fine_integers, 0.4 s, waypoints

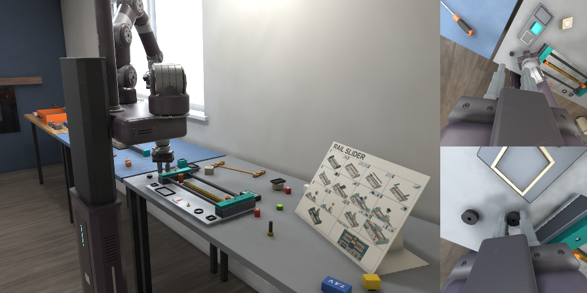R 260 247 20, 0 0 -100, 74 -67 0, 25. L 301 351 353, 0 0 -100, 35 -94 1, 32. Base. Camera -502 -1185 567, 59 77 -24, 79 -61 -1
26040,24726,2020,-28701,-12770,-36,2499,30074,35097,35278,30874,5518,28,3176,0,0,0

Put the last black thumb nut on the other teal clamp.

26481,19526,9338,-28694,-12759,-74,40,29708,32913,31554,30764,6168,71,4176,12,-8,-2
